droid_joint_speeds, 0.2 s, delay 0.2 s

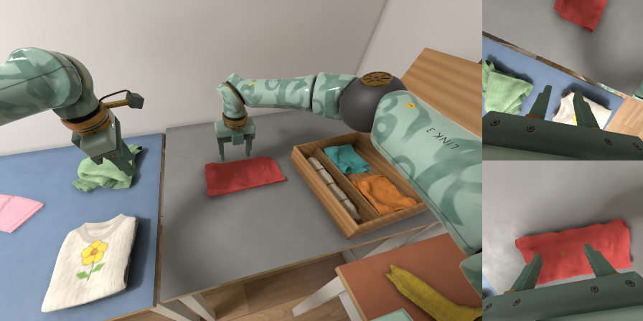R joints 102 15 -108 61 -106 89 20, 615 -113 71, 0 2 -100, -2 -100 -2, 74. L joints 103 38 -86 98 124 -106 13, 538 159 177, 9 -10 -99, -98 -18 -7, 39. Torso joints 267. Base. Head -14 46. Camera 174 -20 503, 68 -17 -72, -25 -97 0

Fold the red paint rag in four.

[0.06, 0.51, 0.01, 0.46, 0.00, -0.07, 0.01, 0.45, 0.00, 0.00, 0.00, 0.00, 0.00, 0.00, 0.00, 0.64, 0.000, 0.000, 0.000, 0.00, 0.00, 0.00]
